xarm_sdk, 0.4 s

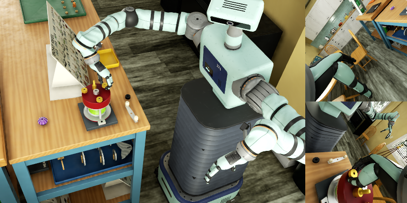R 545 -151 157, 0 0 -100, -43 90 0, 22, tips 13 23 104, 20 59 105, 5 57 104. L 356 448 248, 0 0 -100, -100 0 0, 81, tips 13 10 103, 18 -89 104, 3 -90 105. Base. Camera 854 865 1188, -33 -60 -73, -91 40 8
right.set_servo_cartesian([544.7, -151.0, 156.6, 179.9, -0.2, -154.7])
right.set_gripper_position(233)
right.move_thumb(13.2, 23.4, 104.1)
right.move_index(20.1, 58.9, 105.1)
right.move_middle(5.5, 57.3, 104.5)
left.set_servo_cartesian([355.5, 448.2, 248.5, 179.9, -0.1, -89.9])
left.set_gripper_position(850)
left.move_thumb(12.7, 10.3, 103.3)
left.move_index(17.8, -89.0, 104.3)
left.move_middle(3.4, -89.5, 105.3)
base.move(0.0, 0.0, 0.0)

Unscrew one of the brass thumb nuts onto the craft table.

right.set_servo_cartesian([544.7, -150.6, 156.5, 180.0, -0.4, -177.4])
right.set_gripper_position(229)
right.move_thumb(12.9, 23.7, 104.0)
right.move_index(20.0, 57.5, 105.1)
right.move_middle(5.5, 57.7, 104.5)
left.set_servo_cartesian([356.2, 448.6, 248.3, 179.9, -0.1, -89.9])
base.move(0.0, 0.2, 0.0)
